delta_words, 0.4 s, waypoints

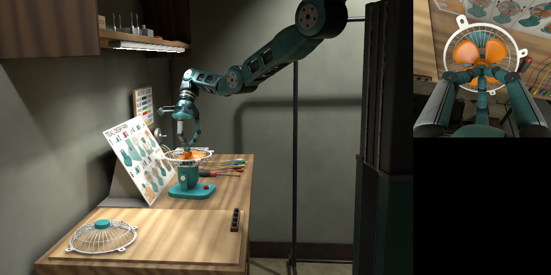R -83 303 1480, 0 100 0, 43 0 90, 9, tips 0 -13 152, 11 6 153, -11 6 153. Base. Camera 495, -1 19 98, 100 3 0

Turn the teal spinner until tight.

R right 1 down 10 cw 29 close 1i500500500m500500500 B500500500
